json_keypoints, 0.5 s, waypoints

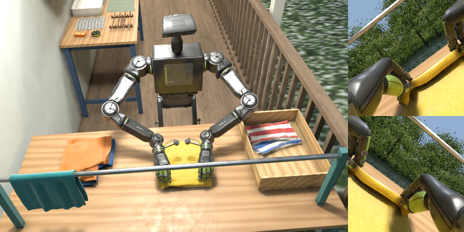R 624 -92 849, 68 12 -73, 72 12 69, 3, tips 14 36 125, 22 53 127, 4 55 128, -13 47 122, -27 49 109. L 624 74 850, 66 -13 -74, -73 12 -68, 1, tips 18 -37 125, 24 -54 127, 4 -53 127, -13 -47 122, -28 -49 110. Base. Camera 1586 -81 2119, -75 2 -66, 6 100 -3
{"right": {"points": [543.0, -106.3, 936.5, 615.9, -93.2, 841.4, 632.2, -90.4, 857.1], "thumb": [14.2, 36.3, 125.0], "index": [22.0, 53.4, 126.6], "middle": [3.5, 54.9, 128.1], "ring": [-12.8, 47.1, 122.1], "little": [-27.5, 49.0, 109.2]}, "left": {"points": [544.3, 89.0, 938.8, 616.3, 74.9, 843.3, 631.6, 72.4, 857.5], "thumb": [18.2, -37.4, 125.1], "index": [23.9, -53.8, 126.7], "middle": [3.7, -52.9, 127.5], "ring": [-12.6, -46.6, 121.8], "little": [-27.6, -49.3, 109.6]}, "base": [0.0, 0.0, 0.000]}

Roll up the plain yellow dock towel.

{"right": {"points": [541.0, -105.7, 928.3, 616.8, -93.8, 835.5, 630.9, -91.3, 849.5], "thumb": [17.2, 62.1, 114.5], "index": [19.9, 36.6, 119.8], "middle": [4.9, 43.4, 122.2], "ring": [-12.8, 46.8, 122.0], "little": [-27.0, 49.2, 109.1]}, "left": {"points": [540.2, 90.2, 928.2, 615.2, 76.8, 835.0, 629.4, 74.4, 848.9], "thumb": [17.7, -61.9, 115.6], "index": [20.0, -37.7, 120.4], "middle": [4.0, -43.1, 122.5], "ring": [-12.6, -46.5, 121.7], "little": [-27.5, -49.2, 109.6]}, "base": [0.4, 0.0, 0.000]}
